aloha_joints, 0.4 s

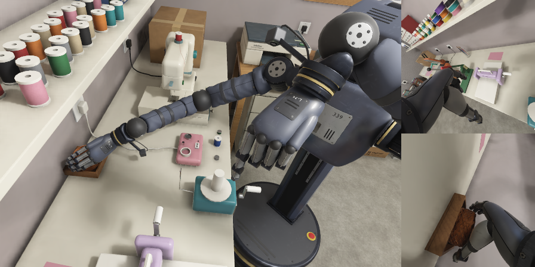R joints 41 43 -30 66 14 -34 -30, 727 -526 812, 44 -74 -50, 86 51 0, 96, tips 15 -18 120, 21 112 121, 4 112 122, -13 113 118, -28 110 98. L joints 120 17 -79 77 82 -97 60, 567 29 1197, 0 0 -100, -100 0 0, 69, tips 15 11 123, 15 -102 125, 6 -44 75, -10 -41 67, -22 -39 62. Torso joints 593. Camera 848 154 1506, -53 -51 -68, -75 66 9
[2.100, 0.289, -1.381, 1.348, 1.427, -1.698, 1.040, 0.72, 0.015, 0.011, 0.123, 0.015, -0.102, 0.125, 0.006, -0.044, 0.075, -0.010, -0.041, 0.067, -0.022, -0.039, 0.062, 0.709, 0.749, -0.515, 1.158, 0.237, -0.601, -0.517, 1.00, 0.015, -0.018, 0.120, 0.021, 0.112, 0.121, 0.004, 0.112, 0.122, -0.013, 0.113, 0.118, -0.028, 0.110, 0.098, 0.593]

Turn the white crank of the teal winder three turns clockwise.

[2.026, 0.337, -1.384, 1.567, 1.454, -1.759, 1.328, 0.39, 0.015, -0.009, 0.116, 0.016, -0.077, 0.107, 0.006, -0.044, 0.074, -0.010, -0.040, 0.066, -0.021, -0.039, 0.060, 0.762, 0.786, -0.520, 1.251, 0.296, -0.717, -0.547, 1.00, 0.016, -0.018, 0.120, 0.021, 0.111, 0.121, 0.004, 0.112, 0.122, -0.013, 0.113, 0.118, -0.028, 0.110, 0.098, 0.593]
